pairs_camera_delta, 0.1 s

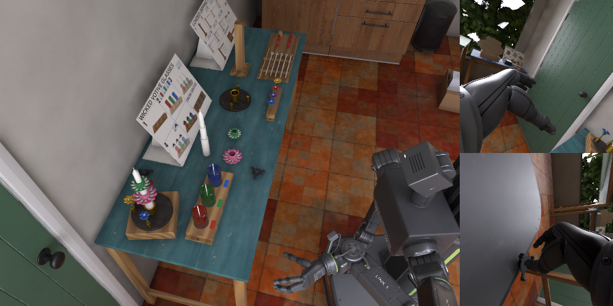R 555 562 1774, -53 54 65, 3 78 -62, 16, tips 13 20 104, 13 60 106, 5 37 62, -8 34 56, -18 33 50. L 147 327 1028, -90 -5 42, 37 -59 72, 81, tips 13 10 103, 18 -89 104, 3 -89 105, -11 -90 102, -24 -88 86. Base. Camera 2066, -5 -62 -78

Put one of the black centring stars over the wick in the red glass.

R: position x=-5 y=+7 z=+8 thumb thumb_x=+0 thumb_y=+0 thumb_z=+0 index index_x=+0 index_y=+0 index_z=+0 middle middle_x=+0 middle_y=+0 middle_z=+0 little little_x=+0 little_y=+0 little_z=-1 | L: rotation rx=-0.1 ry=+0.0 rz=+0.0 | base forward=+0 left=+0 turn_left=+0.0
